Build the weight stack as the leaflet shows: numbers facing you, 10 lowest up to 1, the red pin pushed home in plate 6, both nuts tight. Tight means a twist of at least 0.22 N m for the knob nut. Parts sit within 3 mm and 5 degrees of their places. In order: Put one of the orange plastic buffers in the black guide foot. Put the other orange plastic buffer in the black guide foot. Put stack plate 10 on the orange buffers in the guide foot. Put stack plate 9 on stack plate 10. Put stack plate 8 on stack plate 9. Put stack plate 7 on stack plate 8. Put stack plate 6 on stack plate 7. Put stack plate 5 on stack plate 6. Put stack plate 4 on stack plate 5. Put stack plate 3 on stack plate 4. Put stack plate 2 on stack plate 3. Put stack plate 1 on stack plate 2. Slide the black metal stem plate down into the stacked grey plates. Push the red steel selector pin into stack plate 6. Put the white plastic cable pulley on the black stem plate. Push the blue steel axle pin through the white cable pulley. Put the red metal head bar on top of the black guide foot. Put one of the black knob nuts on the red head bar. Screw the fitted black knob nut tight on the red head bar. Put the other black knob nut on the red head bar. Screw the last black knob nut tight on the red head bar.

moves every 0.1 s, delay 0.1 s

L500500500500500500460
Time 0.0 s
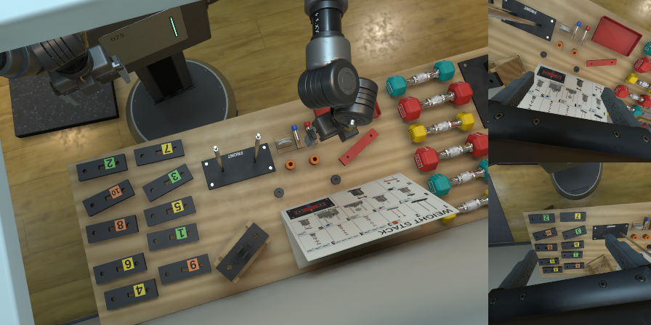C579 R421706329500600500590500543110e358648320 L551730313500600500590500543110e536664375

L499504503500501500460
L497511507500503500460e507498510
L495520514502508501460e512499514
L494528521504515502469e516503514
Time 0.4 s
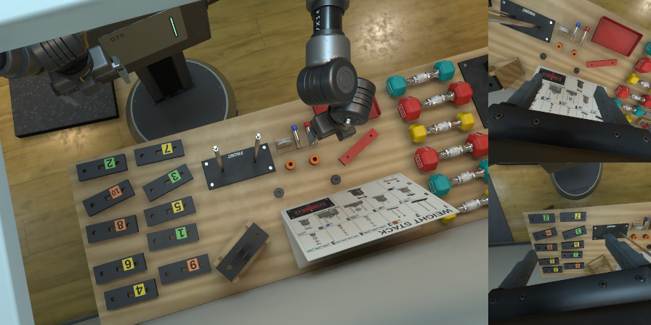C579 R421706329500600500590500543110e358648319 L550733315500600501592500540078e537664377

L493533523506524502500e517508510
L493534524508532501500e512509503
L494533523509536501500e505506498
L494531522510538500500
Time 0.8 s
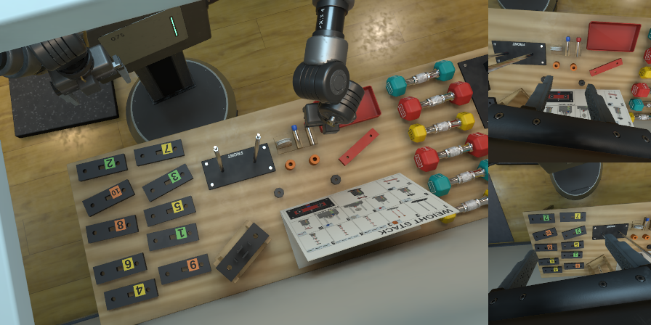C579 R422706330500600500590500543110e358648319 L547746324500600510600499504054e543666381

L494530522510538498500
L495530522509538497500
L496530521508538496500
L497530520508538495500e500506492
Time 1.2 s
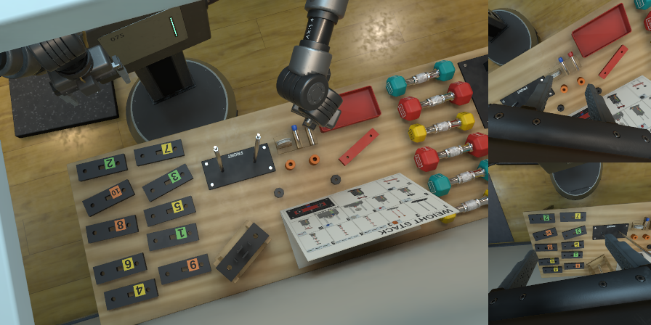C579 R421706329500600500590500543110e358648320 L545759333511597521588500452054e543667378

L499530517507538493500e505512489
L501530511506538492500e504513486
L504530502505538492500e499512483
L508530494504538491500e495513480
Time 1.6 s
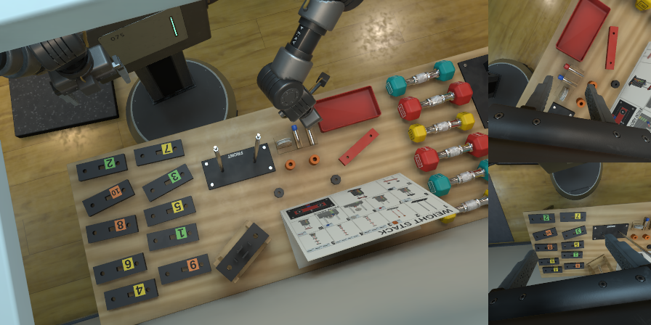C579 R421706329500600500590500543110e358648319 L545772339532593518549500413054e544671374

L510530487503538491500e499519479
L512530482501538491500e508527482
L513530478499538490500e512529485
L513531477498539490500
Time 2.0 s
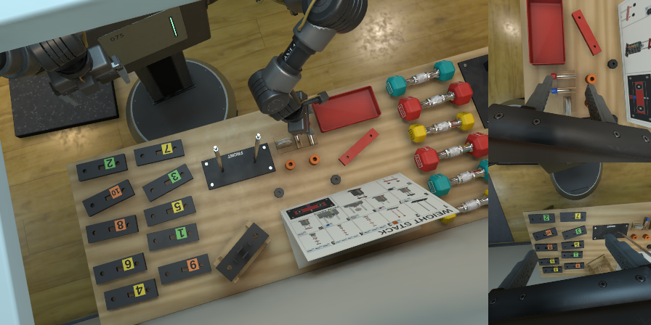C579 R421706329500600500590500543110e358648320 L549784333549587498497500400054e544679366

L512530478497539491500e524537498
L510529478496538491500e538545510
L508529479495536493500e546553523
L508527480494532494500e551558538
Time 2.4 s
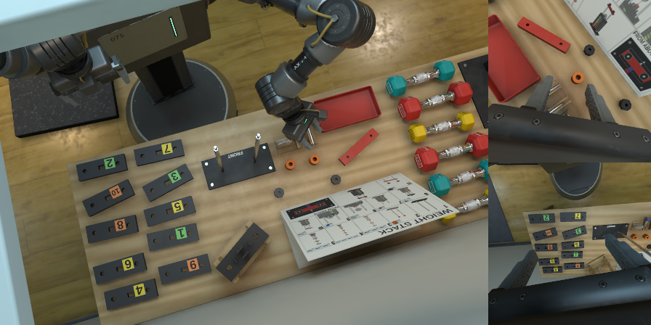C579 R421706329501600500590499543110e358648320 L554797324550580467445501417054e554694364

L508524482493529495500e550557552
L508524483494526496500
L508524484494523497500
L507520486495517498500
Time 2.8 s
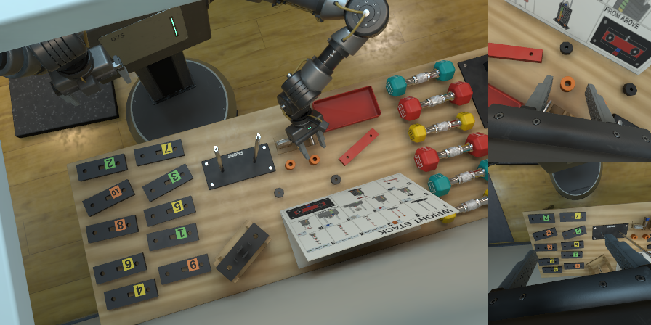C579 R422706329500600500590500543110e358648320 L556808317537574444417500445054e572716382

L507514489496511498500e512529533
L504507493e505518518
L502503497e502510510
Le501502503
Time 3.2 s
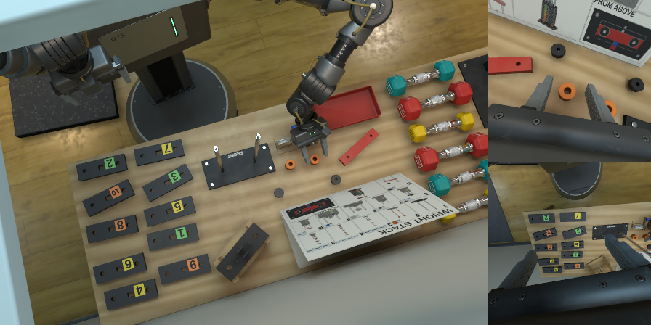C579 R421706329500600500590500543110e358648320 L558813313531571437410501456054e578728395

hold
hold
L500507499e501511503
L500514498e501520505
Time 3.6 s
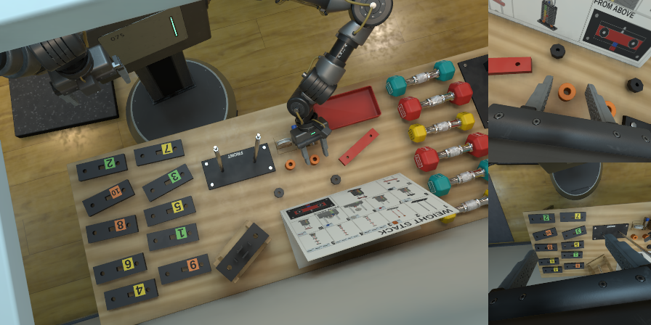C579 R421706329500600500590500543110e358648319 L558813313531571437410500457054e578729396

Re500501500 L501521499e501521504
L501522499e499517500
L500519500e499512498
L500510499
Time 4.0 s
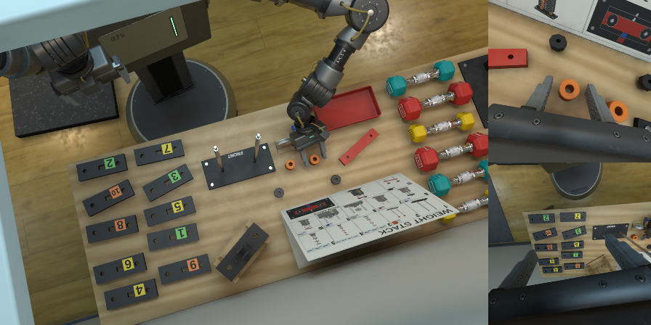C579 R421706329500600500590500543110e358648319 L559822312531571437410500456054e579737397

L500505500
hold
hold
L500499500500501500460
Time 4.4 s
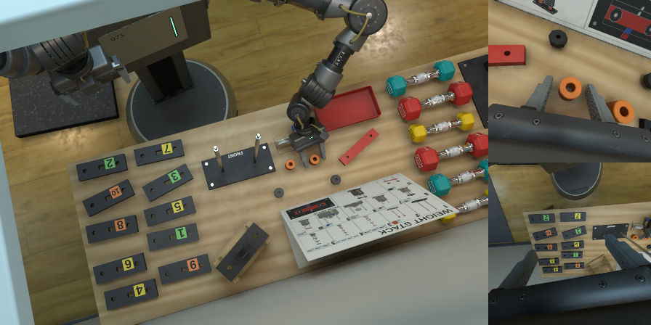C579 R421706329500600500590500543110e358648319 L559824312531571437410500456054e578738396

L500499500500501500460
L500500500500500500460
L499500500500500500460
L499500500500500500469
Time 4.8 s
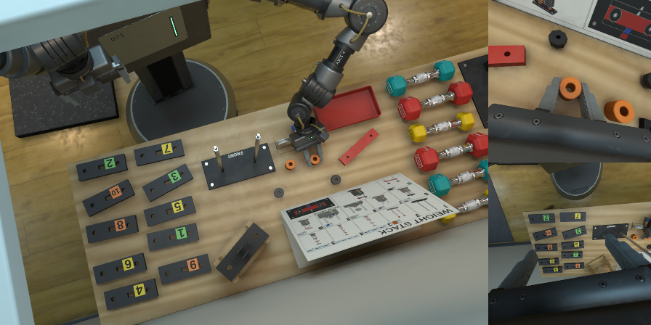C579 R421706329500600500590500543110e358648319 L559824312531571436410500457031e578738396

hold
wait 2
L500492501
L499481503
L498465505
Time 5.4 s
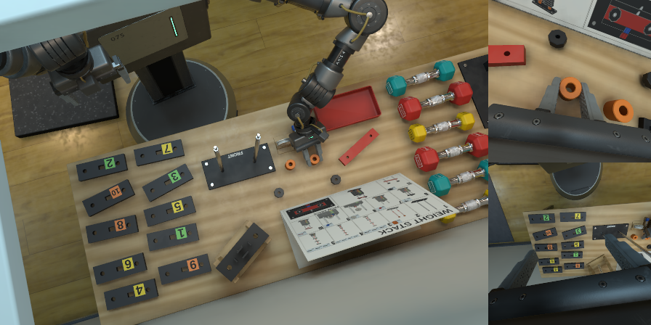C579 R421706329500600500590500543110e358648319 L559823312530571436410500457031e578738397

L496453507e502468504
L496441508e500459504
L496436509e498454503
L496432509e495450504
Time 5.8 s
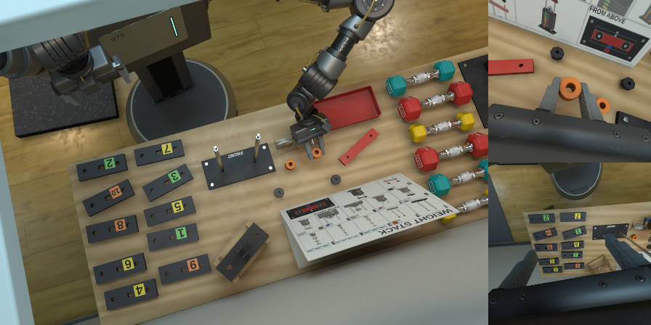C579 R421706329500600500590500543110e358648320 L557805315530571436410500457031e579726399

L496432510e493450507
L495433510e491452510
L494433509e490455512
L490435507500501500500e488457513
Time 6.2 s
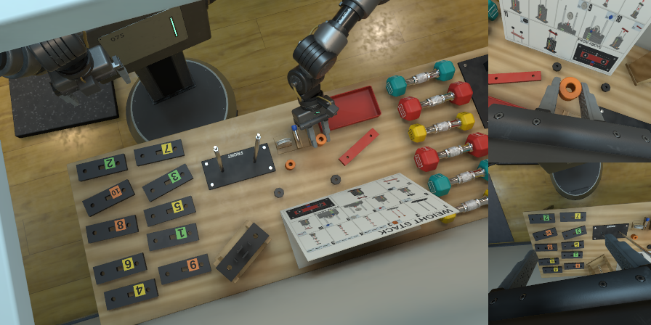C579 R421706329500600500590500543110e358648319 L555777319530571436410500457031e577707403

L484438504500503500500e487460511
L473443498500506500500e484462504
L463448493501509500500e481463497
L454453489501511500500e478463491
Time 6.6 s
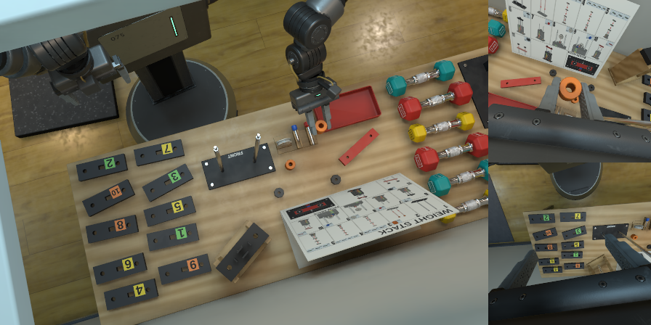C579 R421706330500600500590500543110e358648319 L549752321527570434408500461031e572690407

L449456486500512500500e476465487
L446460485500512500500e475467485
L444464485500513500500e474471484
L443474485500513500500e474476480
